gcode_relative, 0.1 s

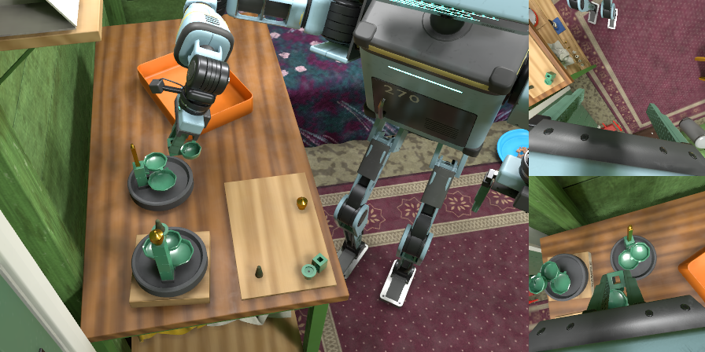R 531 -434 1015, 29 -34 -90, -77 -64 0, 25. L 440 263 1124, 0 0 -100, 0 100 0, 110. Base. Camera 1113 160 1880, -54 -33 -77, -52 85 0

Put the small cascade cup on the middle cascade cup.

T1 G91 G1 X3.5 Y-23.3 Z-0.2 A-0.1 B-0.1 C2.3 S0.0
